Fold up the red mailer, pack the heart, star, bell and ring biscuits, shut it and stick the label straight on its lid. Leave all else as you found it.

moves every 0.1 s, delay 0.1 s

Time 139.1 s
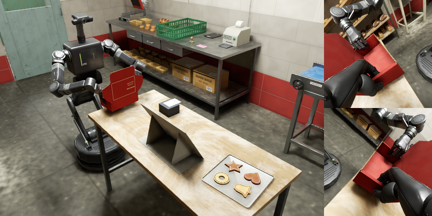C531 R386743690500600500574500567005t515538624i521558625m503558625r487559621l472557609e300714694 L430743730500600500575500566005t516465624i522446626m504445625r488446622l472446610e440722814

R502467478500504500500 L509467474500503499500l502503499
R502467478499505500500 L509467474500503499500
R502469480499505500500 L508470475500503500500
R501479487 L506479484
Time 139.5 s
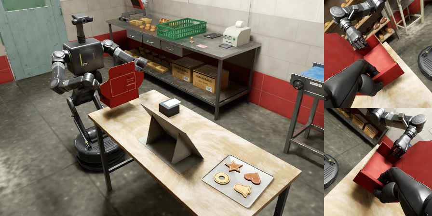C531 R387731682500600500577500564005t515538624i521558625m503558625r487559621l472557609e304706692 L434730719500600501578500562005t516465624i522446626m504445625r488445622l473446610e440711800

hold
hold
R499498500
hold
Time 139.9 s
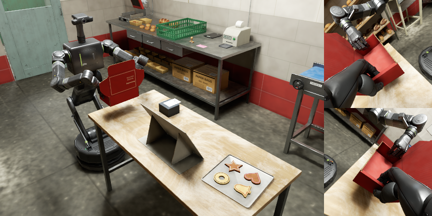C531 R388726678500600500579500562005t515538624i521558625m503558625r487559621l472557609e306703691 L435725715500600501580500561005t516465624i522446626m504445625r488445622l473446610e439706795

hold
B500502500
R499499500 B500508500
B500517500
